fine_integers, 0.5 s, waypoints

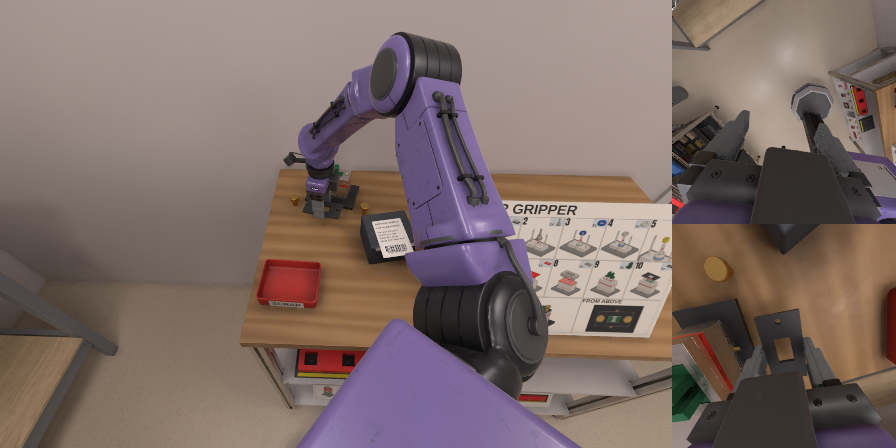R 504 -486 59, -1 0 -100, -42 91 0, 53. L 403 427 509, 0 0 -100, 0 -100 0, 94. Base. Head -50 49. Camera 100 -59 669, 41 -50 -76, -77 -64 0
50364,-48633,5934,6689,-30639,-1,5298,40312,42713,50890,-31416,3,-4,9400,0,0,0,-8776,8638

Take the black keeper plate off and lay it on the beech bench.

50246,-48464,3261,6712,-30688,-11,4367,40306,42679,50906,-31419,-1,-11,9400,1,0,1,-8753,8638
